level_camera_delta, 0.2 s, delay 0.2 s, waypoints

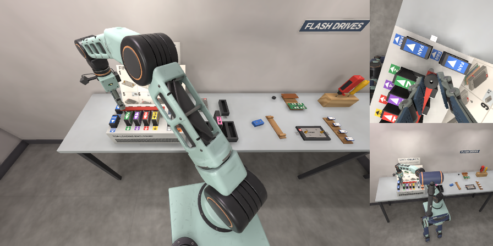R -339 491 499, 0 100 0, -61 0 79, 26. Base. Head -9 53. Camera 689, 0 79 61, 100 0 0

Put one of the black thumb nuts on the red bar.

R501501500500603499510 B500500500
